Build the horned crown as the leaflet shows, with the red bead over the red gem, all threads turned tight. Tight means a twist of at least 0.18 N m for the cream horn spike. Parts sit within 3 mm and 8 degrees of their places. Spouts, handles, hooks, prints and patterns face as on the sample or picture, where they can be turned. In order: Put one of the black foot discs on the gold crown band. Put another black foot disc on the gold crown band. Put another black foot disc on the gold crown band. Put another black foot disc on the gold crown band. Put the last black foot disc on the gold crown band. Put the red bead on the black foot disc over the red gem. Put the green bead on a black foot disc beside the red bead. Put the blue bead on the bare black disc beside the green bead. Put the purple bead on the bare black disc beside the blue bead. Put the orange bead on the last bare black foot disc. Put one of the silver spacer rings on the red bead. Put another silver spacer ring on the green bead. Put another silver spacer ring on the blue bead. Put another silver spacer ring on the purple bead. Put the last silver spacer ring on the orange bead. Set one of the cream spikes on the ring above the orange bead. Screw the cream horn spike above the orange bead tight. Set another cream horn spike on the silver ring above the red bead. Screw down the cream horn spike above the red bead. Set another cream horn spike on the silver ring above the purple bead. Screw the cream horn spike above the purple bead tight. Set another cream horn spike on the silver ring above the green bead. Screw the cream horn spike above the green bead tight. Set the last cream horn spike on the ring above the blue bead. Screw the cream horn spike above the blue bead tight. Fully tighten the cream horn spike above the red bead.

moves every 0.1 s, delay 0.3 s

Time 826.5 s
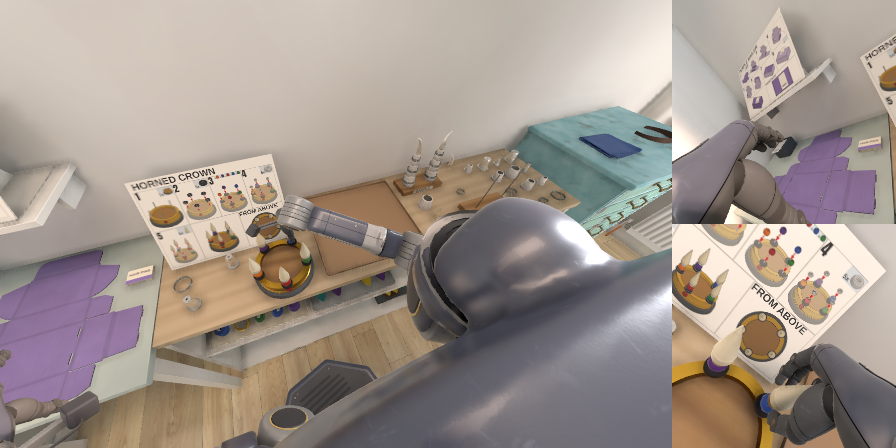C552 R463647358501600500451501587031t514524624i524570625m506570625r490540566l478540559e550616319 L377609259455583534566556450096t515512623i521394624m504394625r487393622l472396602e478624236 E463552

R500498500500454500500
R500498499499454501500
R500499499499453501500
R500499499500451500500
R499499499500450500500e462481522
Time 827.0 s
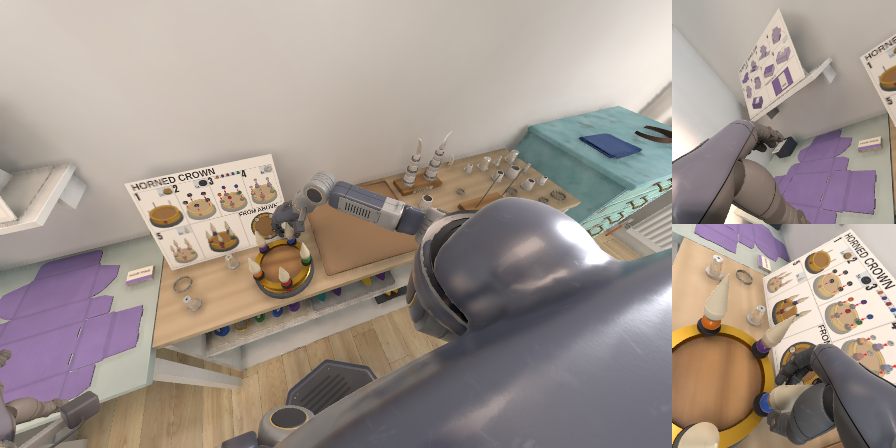C552 R463648358501600500401501515031t514524624i524570625m506570625r490540566l479539560e560603327 L377609259455583534566556450096t515512623i521394624m504394625r487393622l472396602e478624236 E463552

R499499498500450501500
R499498498500450501500
R500499498500455500500t501505500i500496500m500496500e452479512
R500499499500465500500
R500499499500477500500t500505500i500496500m500496500
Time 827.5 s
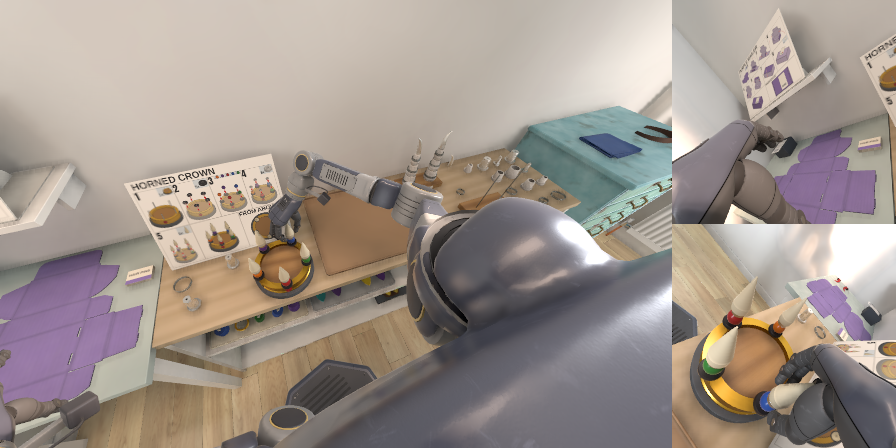C552 R463647358500600500428500431031t514524624i524570625m506570625r490540566l479539560e543594338 L377609259455583534566556450096t515512623i521394624m504394625r487393622l472396602e478624235 E463552

R500499499501490500500t500499500i500496500m500496500
R501499499501498500500i500496500m500496500
Ri500501500m500496500
R501500499500500500500m500498500
Rt500506499i499497499
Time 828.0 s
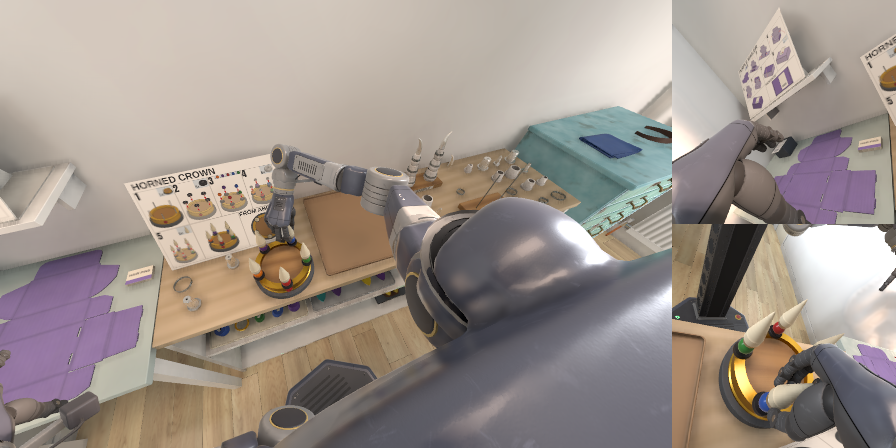C552 R463647357500600500475500403024t515527625i524566625m506565625r490540566l479539560e527587342 L377609259455583534566556450096t515512623i521394624m504394625r487393622l472396602e479623235 E463552

Rt501511498i499494499m500497498r500500497l500500498
Rt500507499i499496500m500498499l501500497
Rt500507498i499496499m500497498r500500497
R501500499t501508498i499495499m500496499r500500497l501501497
Rt501509498r500500497
Rr500500497l500500498
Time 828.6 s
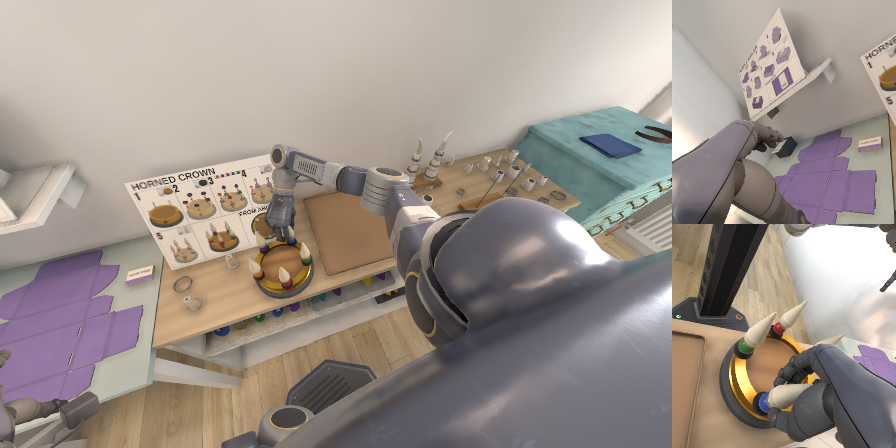C552 R463647357500600500475500403021t515528624i524565625m506563625r490540564l479539558e527587342 L377609259455583534566556450096t515512623i521394624m504394625r487393622l472396602e478624236 E463552

Rt501510497i499494498m500495498r500500497l500500498
Rt501512497l500500498
R501500499500501500500t501513497i499493498m500494498r500501497l500501498
R501500499500510500500
R501500499500521500500l500501499
R501500499501534500500r500501499l500501499e535512496
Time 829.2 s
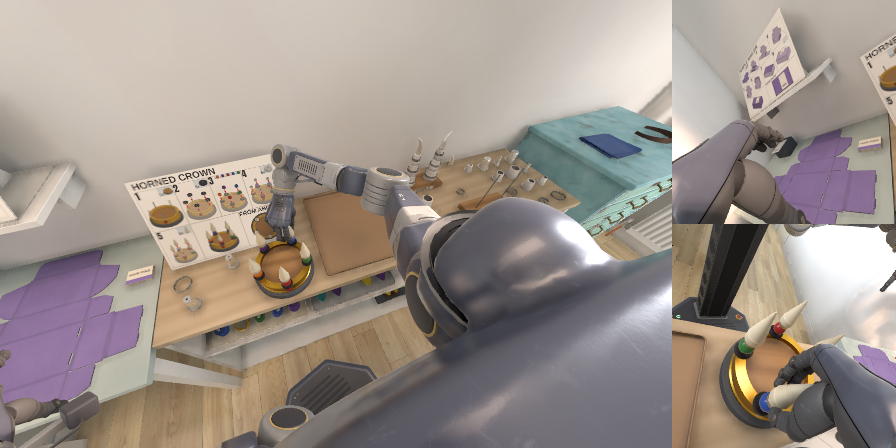C552 R463647358500600500475500403020t515528624i523564625m506563625r490540559l479540553e527587342 L377609259455583534566556450096t515512623i521394624m504394625r487393622l472396602e478624236 E463552

R501500499501545500500
R501500499500551500500
R501500500500552500500t503513496m500494497r499501499l500501499e544519481
R500500499500550500500
R500500499500548501500
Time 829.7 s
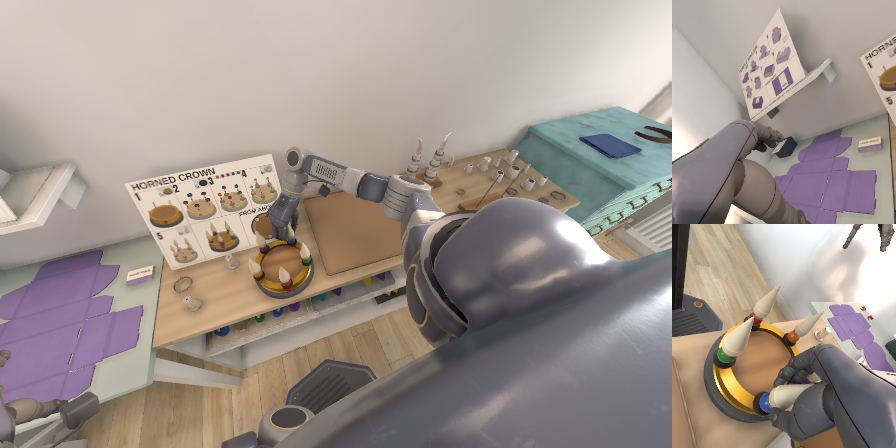C552 R463647358500600501433501426020t514529624i524564625m506563625r490542557l478541551e542593339 L377609259455583534566556450096t515512623i521394624m504394625r487393622l472396602e478623236 E463552

R500500499500546501500e522511484
R500500498500545500500
R500500498500545500500
R500500499500546500500
R500500499500547500500
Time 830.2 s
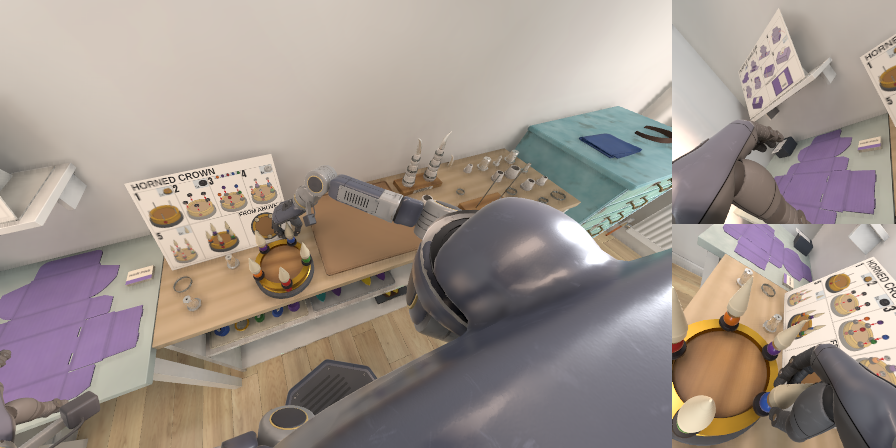C552 R463647358500600500400500509020t514529624i524564625m506563625r490542556l478542551e560601328 L377609259455583534566556450096t515512623i521394624m504394625r487393622l472396602e478624236 E463552

R499500499500549499500
R499500499500551499500t503513497r500501500
R499500499500552499500e456511500
R500500499500549499500
R500499499501539499500
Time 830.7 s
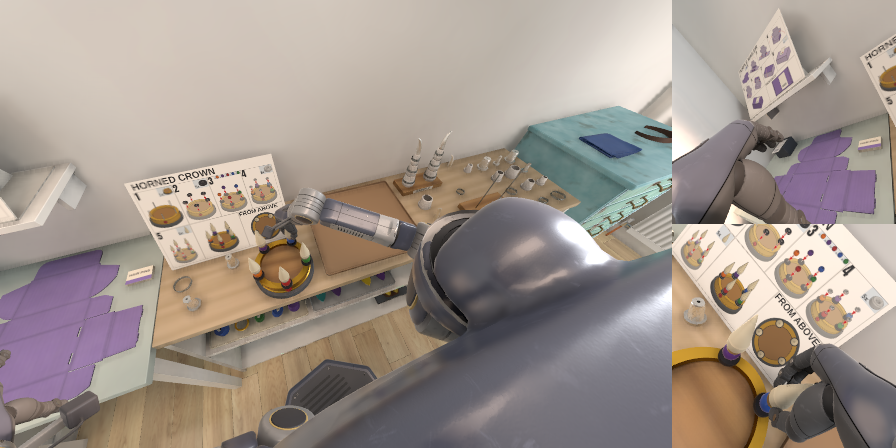C552 R463647358500600499443500582020t514528624i524564625m506563624r490542556l478542551e554613321 L377609259455583534566556450096t515512623i521394624m504394625r487393622l472396602e478624236 E463552

R500499498501527499500t503509498i499496499m500497499
R500500498500514499500t501502500i500499500m500499500
Rt500499500i500501500m500501500
Rt500498500i500502500m500502500
Rt500497500i500504500m500504500
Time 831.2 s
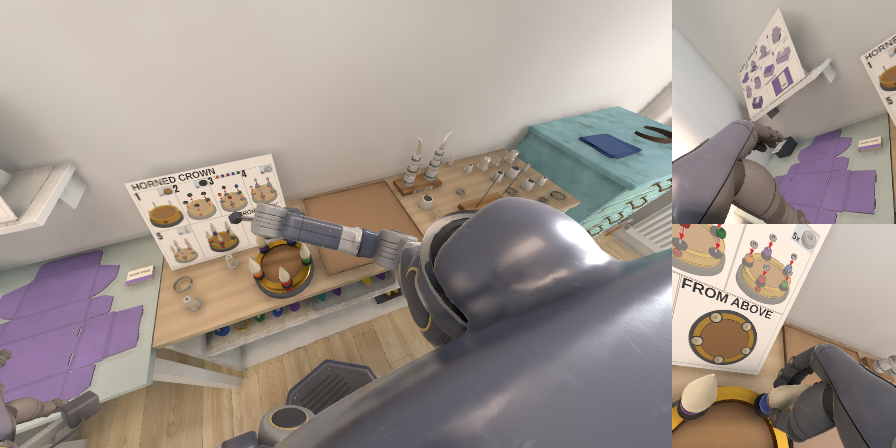C552 R463647358500600501517500598020t514528624i524563625m506563625r490543556l478542550e534616321 L377609259455583534566556450096t515512623i521394624m504394625r487393622l472396602e478623236 E463552

Rt500497500
R500499499
Rt501499500i500502500m500502500r500498503l500498503
R500499499500497500500t501500500m500502500r500499503e504498503
R500500499500487500500m500502500r500498506l501498506e513499502
